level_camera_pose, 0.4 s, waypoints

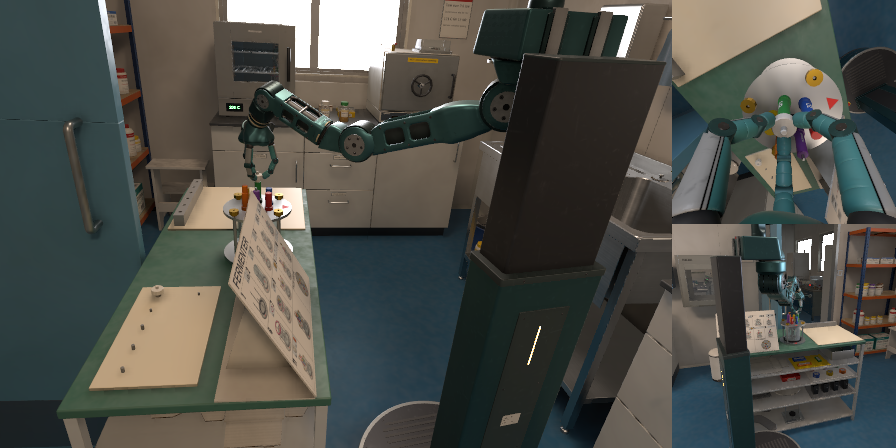R -209 410 1185, -1 100 0, 67 0 -74, 23, tips 0 -20 151, 18 10 151, -16 9 151. Base. Camera 655, 2 43 90, 100 -5 0
R448603546499600500567500426023t500500500i500500500m500500500 B500500500

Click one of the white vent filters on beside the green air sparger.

R448602546500600500567500426028t500497500i502502501m498502501
